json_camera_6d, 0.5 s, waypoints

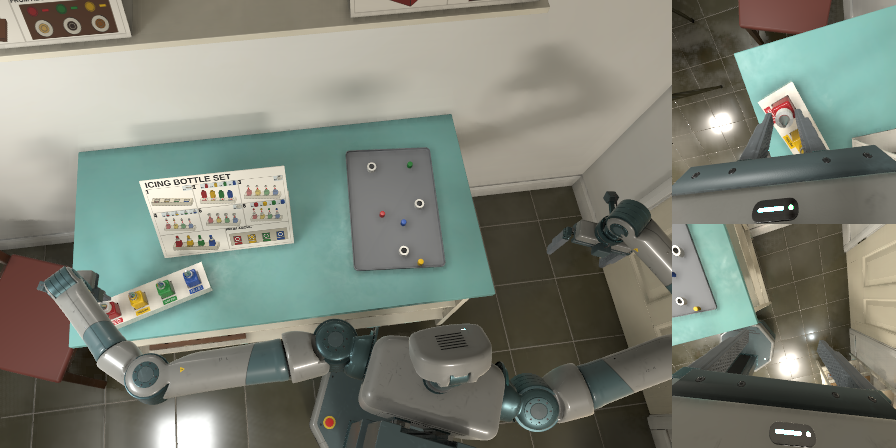R 643 84 1419, -2 37 93, 96 25 -8, 128. L -680 244 1558, -2 36 93, -2 -93 36, 41. Base. Camera 1659, 2 -36 -93
{"right": {"position": [0.643, 0.084, 1.419], "rotation": [0.266, -0.895, 0.358, 0.964, 0.254, -0.080], "gripper": 0.128}, "left": {"position": [-0.680, 0.244, 1.558], "rotation": [-0.999, 0.014, -0.029, -0.024, -0.931, 0.363], "gripper": 0.041}, "base": [0.000, 0.000, 0.000]}

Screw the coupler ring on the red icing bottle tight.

{"right": {"position": [0.643, 0.084, 1.420], "rotation": [0.266, -0.895, 0.357, 0.964, 0.255, -0.079], "gripper": 0.128}, "left": {"position": [-0.679, 0.243, 1.558], "rotation": [-0.305, 0.884, -0.355, -0.952, -0.289, 0.097], "gripper": 0.041}, "base": [0.000, 0.000, 0.000]}
